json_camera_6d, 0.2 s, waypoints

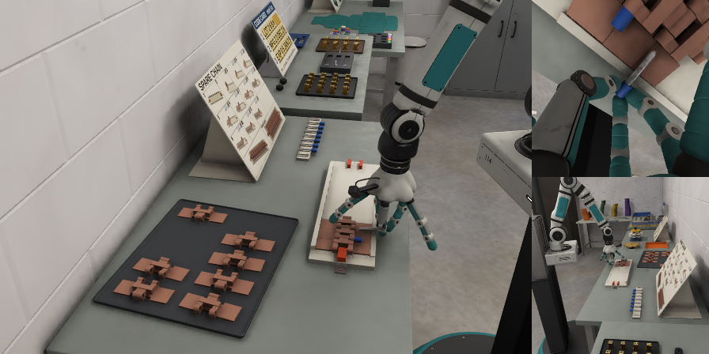R 260 110 1149, -2 87 50, 42 -44 79, 9, tips 0 -13 147, 107 -35 134, 8 10 147, -7 9 147, -107 -35 134. Base. Camera 703, -2 -87 -50
{"arm": {"position": [0.260, 0.110, 1.149], "rotation": [-0.906, -0.228, 0.356, 0.422, -0.444, 0.790], "gripper": 0.009, "thumb": [0.000, -0.013, 0.147], "index": [0.107, -0.035, 0.134], "middle": [0.008, 0.010, 0.147], "ring": [-0.007, 0.009, 0.147], "little": [-0.107, -0.035, 0.134]}, "base": [0.000, 0.000, 0.000]}

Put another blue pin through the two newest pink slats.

{"arm": {"position": [0.260, 0.111, 1.148], "rotation": [-0.899, -0.236, 0.369, 0.438, -0.441, 0.783], "gripper": 0.000, "thumb": [0.000, -0.011, 0.146], "index": [0.107, -0.035, 0.134], "middle": [0.006, 0.009, 0.146], "ring": [-0.006, 0.009, 0.146], "little": [-0.107, -0.035, 0.134]}, "base": [0.000, 0.000, 0.000]}
